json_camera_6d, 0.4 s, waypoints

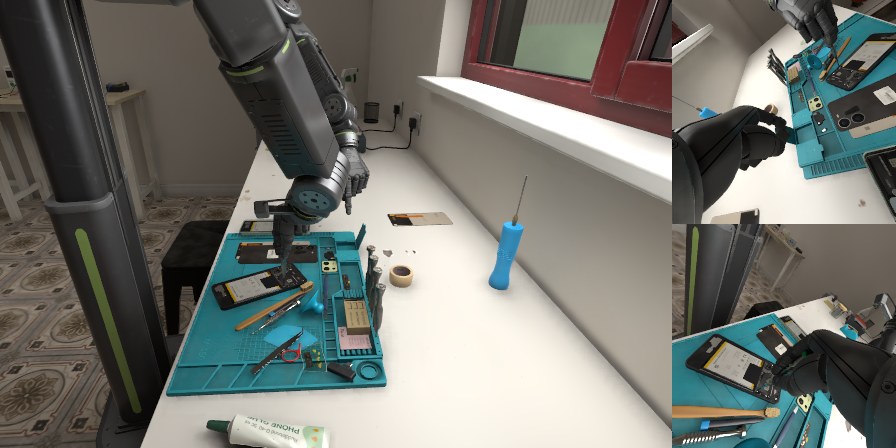R -92 46 660, -15 87 47, -36 -49 79, 0, tips 12 33 104, 20 43 105, 4 48 105, -9 36 47, -18 35 43. L 19 -52 850, -8 89 44, -38 -43 82, 0, tips 28 -65 79, 24 -89 104, 5 -33 54, -8 -32 49, -18 -31 46. Base. Camera 1180, 2 -89 -45
{"right": {"position": [-0.092, 0.046, 0.660], "rotation": [-0.922, 0.051, -0.384, -0.358, -0.492, 0.794], "gripper": 0.000, "thumb": [0.012, 0.033, 0.104], "index": [0.020, 0.043, 0.105], "middle": [0.004, 0.048, 0.105], "ring": [-0.009, 0.036, 0.047], "little": [-0.018, 0.035, 0.043]}, "left": {"position": [0.019, -0.052, 0.850], "rotation": [-0.921, 0.106, -0.376, -0.383, -0.434, 0.815], "gripper": 0.000, "thumb": [0.028, -0.065, 0.079], "index": [0.024, -0.089, 0.104], "middle": [0.005, -0.033, 0.054], "ring": [-0.008, -0.032, 0.049], "little": [-0.018, -0.031, 0.046]}, "base": [0.000, 0.000, 0.000]}

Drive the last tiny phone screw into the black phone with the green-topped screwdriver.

{"right": {"position": [-0.092, 0.047, 0.660], "rotation": [-0.977, -0.039, -0.211, -0.161, -0.513, 0.843], "gripper": 0.000, "thumb": [0.013, 0.040, 0.102], "index": [0.019, 0.041, 0.105], "middle": [0.004, 0.042, 0.103], "ring": [-0.009, 0.036, 0.047], "little": [-0.018, 0.035, 0.043]}, "left": {"position": [0.019, -0.051, 0.850], "rotation": [-0.920, 0.106, -0.376, -0.383, -0.433, 0.816], "gripper": 0.000, "thumb": [0.028, -0.065, 0.079], "index": [0.024, -0.092, 0.102], "middle": [0.005, -0.033, 0.054], "ring": [-0.008, -0.032, 0.049], "little": [-0.018, -0.031, 0.046]}, "base": [0.000, 0.000, 0.000]}
